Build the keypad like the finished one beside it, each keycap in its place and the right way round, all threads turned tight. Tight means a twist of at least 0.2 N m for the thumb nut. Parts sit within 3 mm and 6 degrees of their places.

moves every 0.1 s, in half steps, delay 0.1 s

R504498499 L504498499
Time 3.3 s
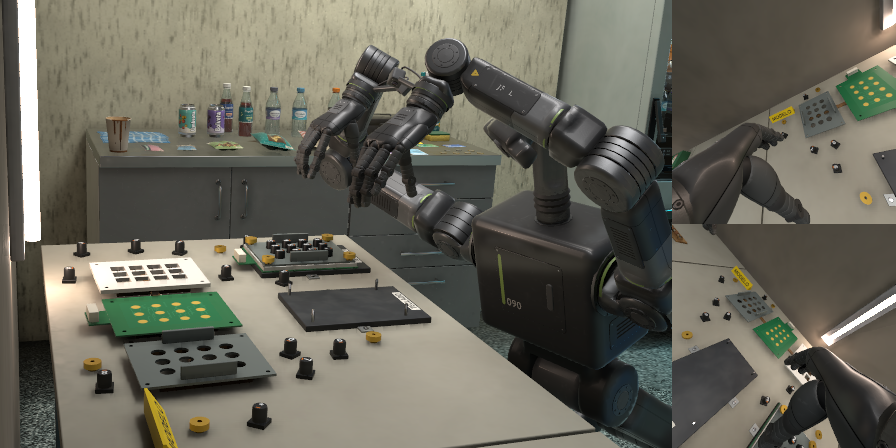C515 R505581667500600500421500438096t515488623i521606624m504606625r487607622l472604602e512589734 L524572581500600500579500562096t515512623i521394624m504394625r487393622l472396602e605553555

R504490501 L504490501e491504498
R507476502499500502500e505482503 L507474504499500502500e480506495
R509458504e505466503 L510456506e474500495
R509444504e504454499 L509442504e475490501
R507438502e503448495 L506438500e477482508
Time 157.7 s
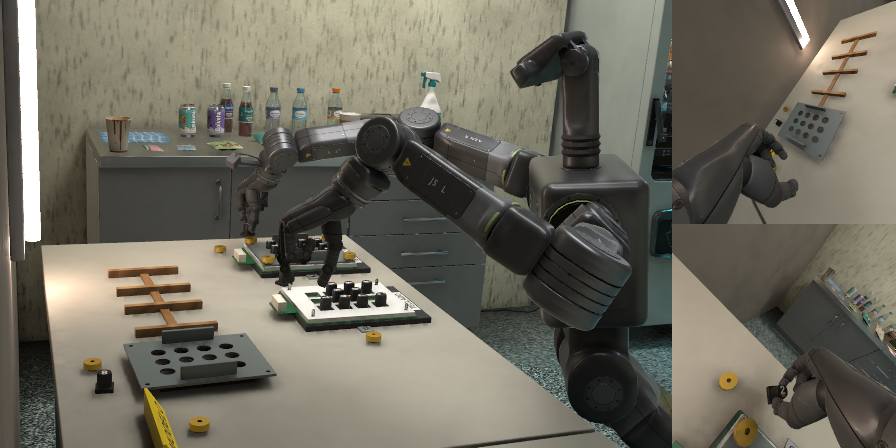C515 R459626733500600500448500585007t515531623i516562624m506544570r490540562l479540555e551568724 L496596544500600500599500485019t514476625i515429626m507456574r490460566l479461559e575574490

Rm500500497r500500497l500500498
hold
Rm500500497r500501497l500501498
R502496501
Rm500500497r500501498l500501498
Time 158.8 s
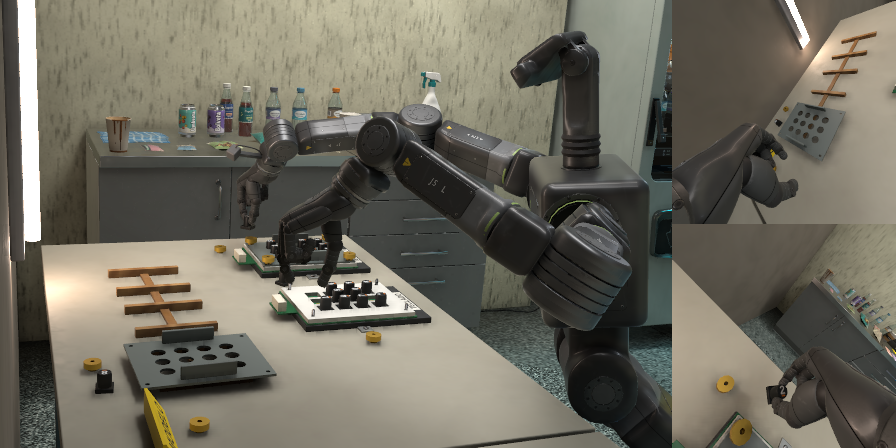C515 R459624733500600500448500585007t515532624i516562624m506545563r490542556l478542551e551567724 L496596544500600500599500485019t514476625i515429626m507456574r490460566l479461559e575574490

R511484480498492499500
R521472457495484497500
R538472419493478498500
R549486389493476498500
R556496371493474498500 L502498501
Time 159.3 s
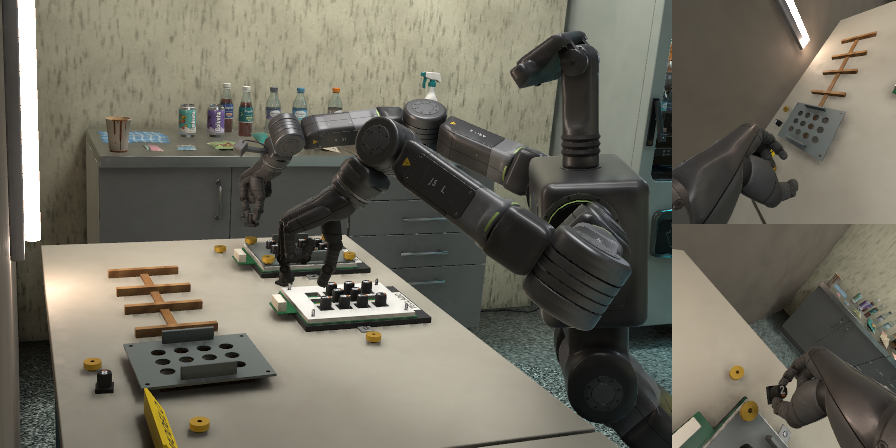C515 R464620722501600497439503579007t515532624i516562624m506545562r490542556l478542551e556563728 L496596544500600500599500485019t514476625i515429626m507456574r490460566l479461559e575574490

R556498371493474498500
R558500370493472496500 L501498502
R558498370493472496500e496480486
R558500370493474496500e492478479
R556498371491474496500
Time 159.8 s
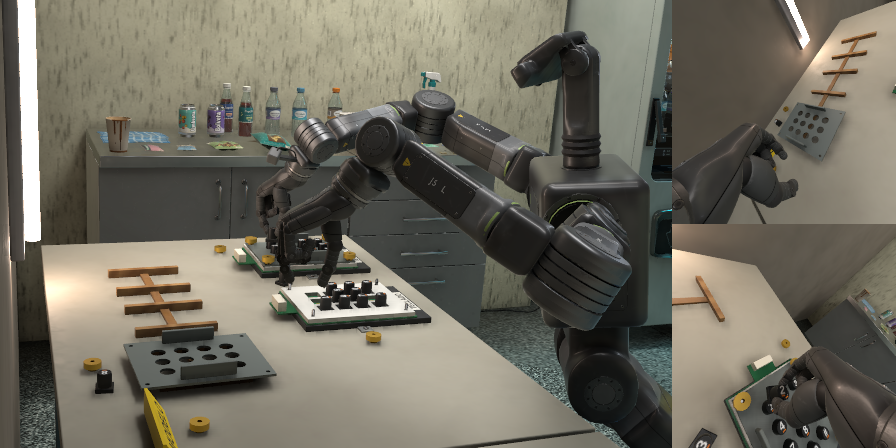C515 R478620689505600492422509562007t515532624i516562624m506545562r490542556l478542551e557558726 L496595544500600500599500485019t514476625i515429626m507456574r490460566l479461559e575573490

R556500371491474496500
R554498371491472496500
R556498373493472496500
R556500373493472496500
R556502373491472496500
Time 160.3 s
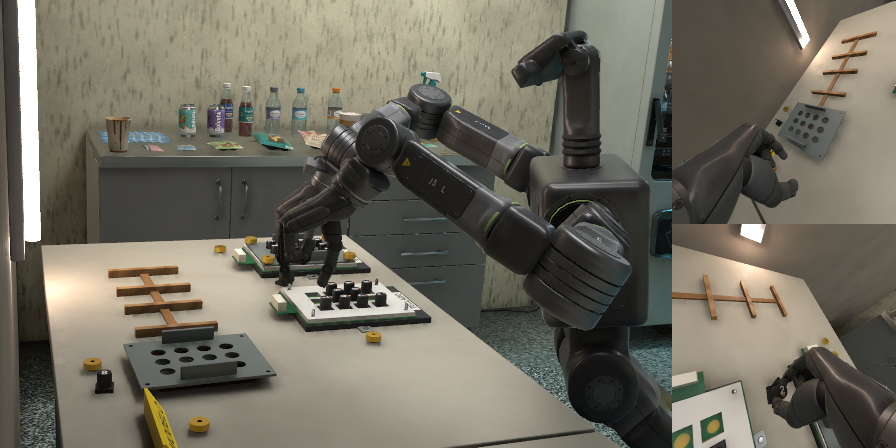C515 R492620656510599488410514542007t515532624i516562624m506545562r490542556l478542551e551556717 L496596544500600500599500485019t514476625i515429626m507456574r490460566l479461559e574573490

R553510382491472496500e473496447
R539528415e475504453
R522544452498492499500
R508536485
hold
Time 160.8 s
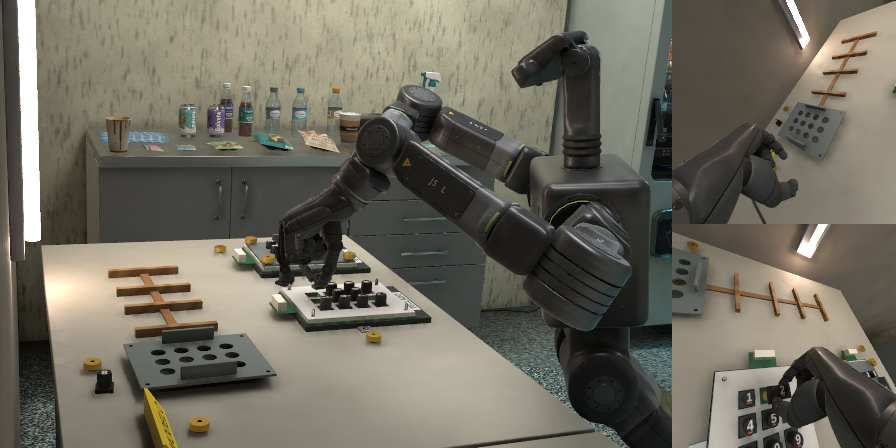C515 R501627634514598486405518527007t515532624i516562624m506545562r490542556l478542551e545558707 L496596544500600501599500485019t514476625i515429626m507456574r490460566l479461559e574573490

hold
hold
hold
R502498501
hold
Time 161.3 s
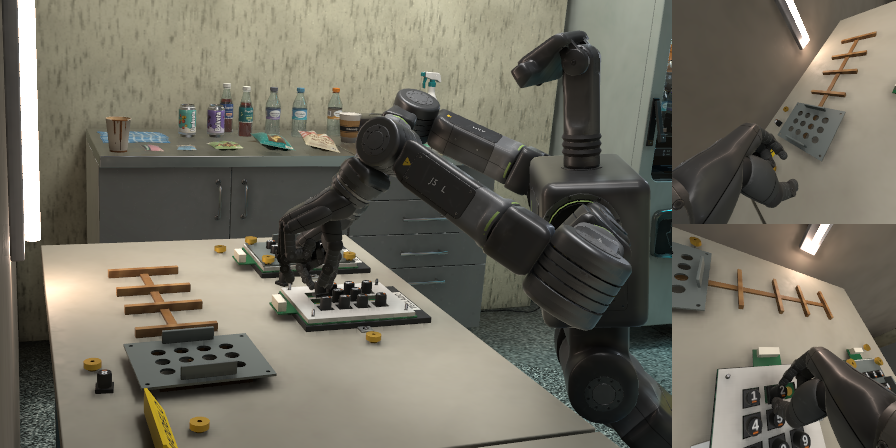C515 R501628634514598485405518527007t515532624i516562624m506545562r490542556l478542551e545558708 L496596544500600501599500485019t514476625i515429626m507456574r490460566l479461559e574573490

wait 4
R501500502
hold
hold
hold
R502486501
R502476501
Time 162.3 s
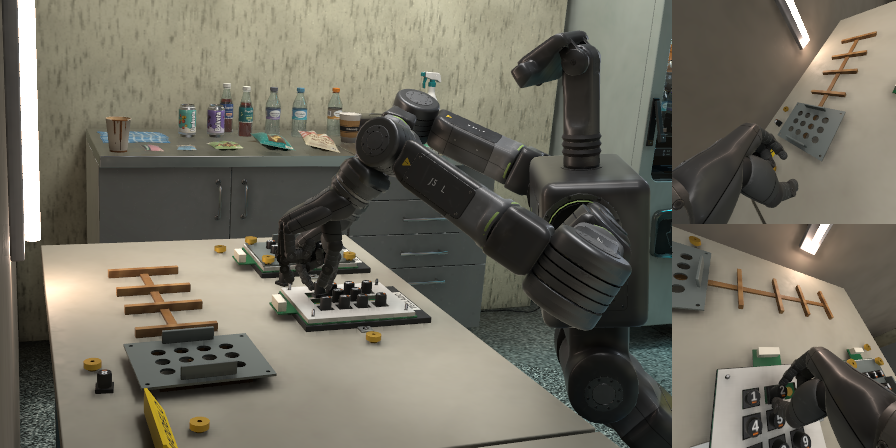C515 R501628634514598485405518527007t515532624i516562624m506545562r490542556l478542551e545558708 L496596544500600501599500485019t514476625i515429626m507456574r490460566l479461559e574573490

hold
R502490501
hold
hold
hold
hold
